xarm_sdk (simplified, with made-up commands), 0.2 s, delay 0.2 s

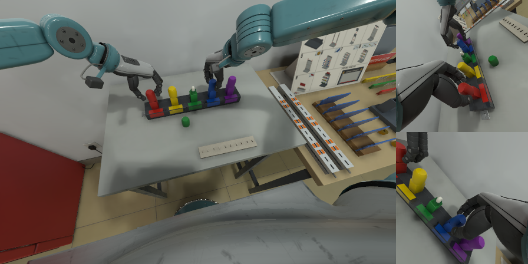R 551 -167 94, -1 0 -100, 98 18 -1, 33, tips 15 23 124, 24 71 125, 7 71 125. L 553 60 95, 1 1 -100, -34 94 1, 33, tips 15 -23 124, 24 -71 125, 7 -71 125. Base. Camera 185 -16 423, 48 -12 -87, -25 -97 0
right.set_servo_cartesian([551.3, -166.7, 94.1, -179.6, 0.1, 100.2])
right.set_gripper_position(294)
right.move_thumb(15.0, 22.6, 124.3)
right.move_index(23.8, 70.7, 125.4)
right.move_middle(6.6, 70.8, 125.2)
left.set_servo_cartesian([552.9, 60.2, 94.7, 179.5, 0.5, -160.2])
left.set_gripper_position(295)
left.move_thumb(14.7, -22.6, 124.3)
left.move_index(23.8, -70.8, 125.4)
left.move_middle(6.5, -71.1, 125.5)
base.move(0.0, 0.0, 0.0)

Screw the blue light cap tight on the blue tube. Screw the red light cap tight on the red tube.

right.set_servo_cartesian([551.8, -166.9, 93.4, -179.2, 0.0, 131.3])
right.set_gripper_position(291)
right.move_thumb(15.2, 22.5, 124.3)
right.move_index(23.7, 70.6, 125.5)
right.move_middle(6.5, 70.3, 125.1)
left.set_servo_cartesian([551.6, 59.5, 95.0, 179.7, 0.5, -127.8])
left.set_gripper_position(294)
left.move_thumb(14.7, -23.0, 124.3)
left.move_index(24.0, -70.4, 125.2)
left.move_middle(6.6, -71.0, 125.5)
